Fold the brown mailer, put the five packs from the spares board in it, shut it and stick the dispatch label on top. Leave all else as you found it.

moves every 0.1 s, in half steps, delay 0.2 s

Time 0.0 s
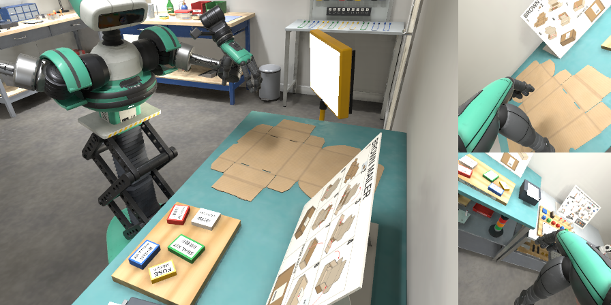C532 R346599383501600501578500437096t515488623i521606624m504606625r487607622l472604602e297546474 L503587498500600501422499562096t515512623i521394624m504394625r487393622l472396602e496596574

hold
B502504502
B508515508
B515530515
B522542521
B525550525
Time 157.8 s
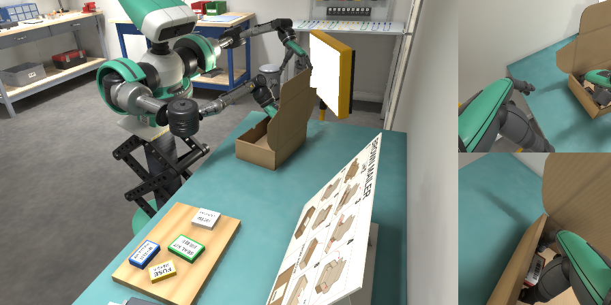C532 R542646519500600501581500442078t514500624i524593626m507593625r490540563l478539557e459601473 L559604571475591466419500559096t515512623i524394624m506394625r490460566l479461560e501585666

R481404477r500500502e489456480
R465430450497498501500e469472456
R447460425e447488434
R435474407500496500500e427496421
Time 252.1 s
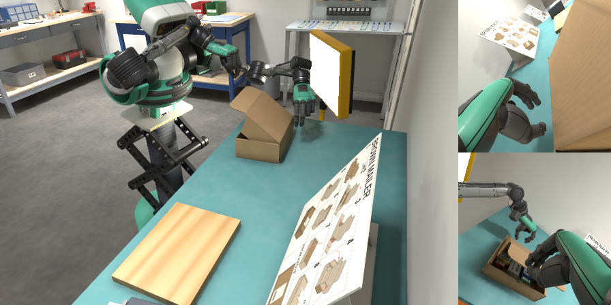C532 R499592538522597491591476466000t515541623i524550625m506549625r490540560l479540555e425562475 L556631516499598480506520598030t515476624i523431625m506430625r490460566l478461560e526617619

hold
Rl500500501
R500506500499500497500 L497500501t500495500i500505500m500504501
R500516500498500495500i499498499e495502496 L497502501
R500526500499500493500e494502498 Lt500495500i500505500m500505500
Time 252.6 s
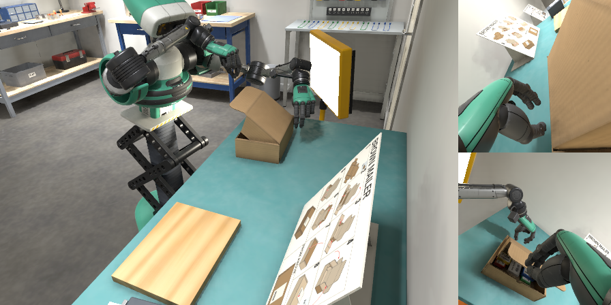C532 R499593537524597491591475466000t515541623i524550625m506549625r490541560l478540555e425563475 L556631516499598480506520598026t515474624i523434625m506432625r490460566l478461560e525617619

R499528502497500492500e497506497 L498502499t500495500i500505500m500506500e502496505
R499528502497500492500t500503500 L497502501t500496500i500505500m500506500
R499528502497500492500 Lt500496500i500505500m500505500
R502526501499500493500 L497504503t500495500i500505500m500506500
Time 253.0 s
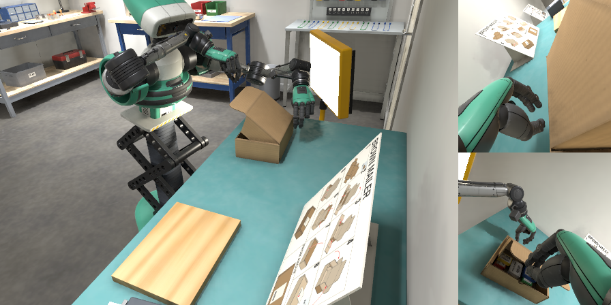C532 R499598537529595489589469467000t515541624i523550625m506549625r490541560l478540555e424564474 L556632516499598480506520598013t515468624i524440625m506439626r490460566l478461560e526617620

R505518498498500495500t500503499 L495504502t500495500i500505500m500506500
R510510496498500495500 L495506502t500495500i500506500m500506500
R513508495498500495500 L493506501t500495500i500506500m500506500
R510508496 L492504503t500495500
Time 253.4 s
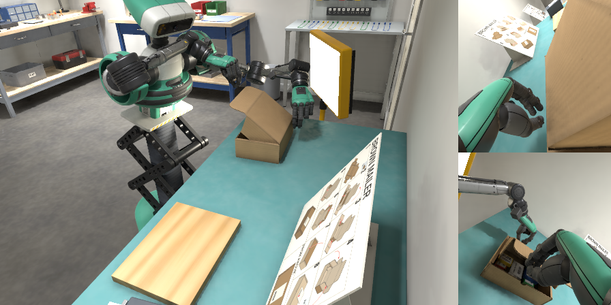C532 R500602537533594488588465467000t515541624i523550625m506550625r490541560l478540555e425566474 L555633516499598480506520598001t515463625i524446626m506446626r490460566l478461560e526618621

R508506497 L490502504t500495500
R508504497 L490500504t501488496i498507498m500506497r500500499l500500499
R507504499 L490500504t502477490i497512495m499511494r500500497l501500497
R505504498 Lm499510494
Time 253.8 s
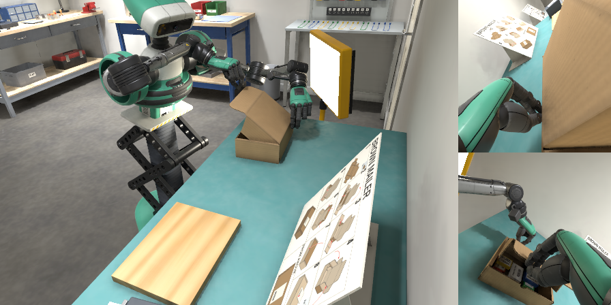C532 R502603536534593488587464467000t515541624i523550625m506550625r490541560l478540555e425567473 L553634517499598480506520598000t515457624i523449626m506450625r490460565l478461559e525618622

Lt502485494i498508496m500507496r500500497l501499497
Lt501490496i498505497m501504497r500500497l501499497
Lt500498498i499502499m500501499r500500497
Lt500500499i499501500m499500500r500500497l500500498
